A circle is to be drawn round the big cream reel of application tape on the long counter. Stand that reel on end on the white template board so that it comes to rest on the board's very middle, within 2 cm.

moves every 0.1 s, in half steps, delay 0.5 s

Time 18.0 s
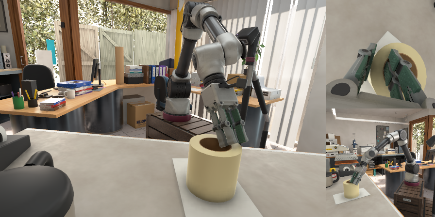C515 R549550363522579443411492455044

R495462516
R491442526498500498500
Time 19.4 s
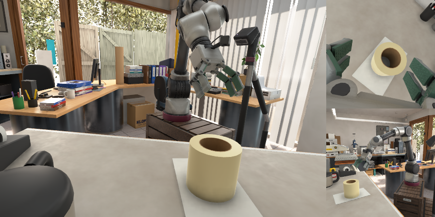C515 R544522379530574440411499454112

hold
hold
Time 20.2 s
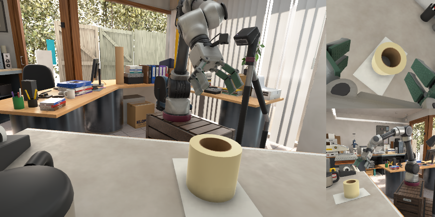C515 R543522379530574440411499454112

hold
hold
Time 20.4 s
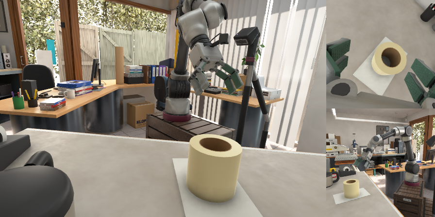C515 R543522379530574440411499454112

done
